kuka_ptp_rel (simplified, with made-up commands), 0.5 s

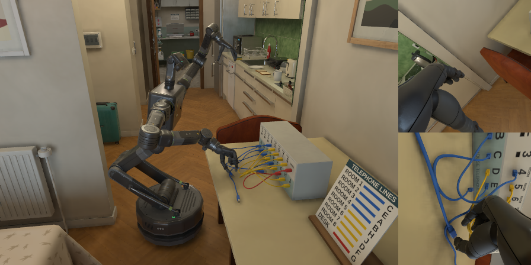R joints 93 87 -99 127 21 -57 23, 482 -441 825, 33 -65 -69, 90 45 0, 13, tips 15 27 124, 15 67 125, 7 43 74, -10 40 66, -21 40 59. L joints 156 52 -83 87 101 -112 38, 399 298 1266, 0 0 -100, -100 0 0, 96, tips 15 12 123, 21 -106 124, 4 -106 125, -13 -107 122, -28 -104 102. Torso joints 177. Base. Camera 511 -1634 1557, -15 90 -40, 99 15 -2

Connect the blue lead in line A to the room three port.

R: PTP_REL {A1 -2.14, A2 -2.25, A3 -1.22, A4 -1.16, A5 -5.44, A6 -0.42, A7 3.02}
R: GRIP(13.7)
